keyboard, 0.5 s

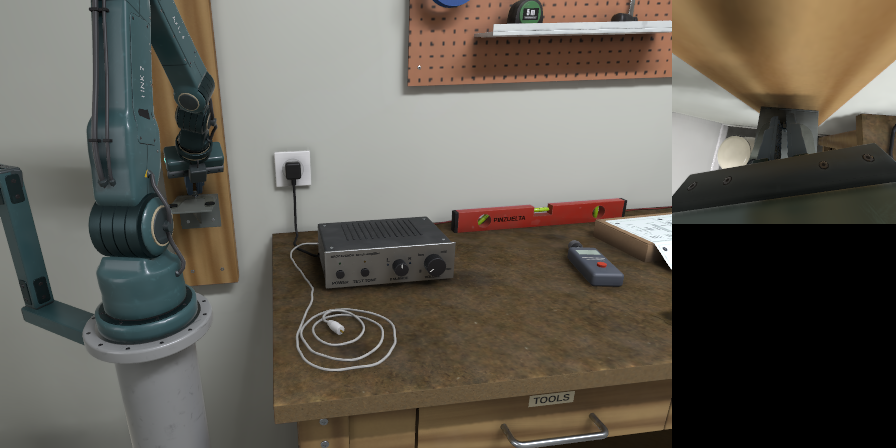R -318 267 1001, -26 77 59, 91 0 41, 9. Camera 1271, -1 34 94, 100 3 0

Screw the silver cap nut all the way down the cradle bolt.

> f1 e25 x1
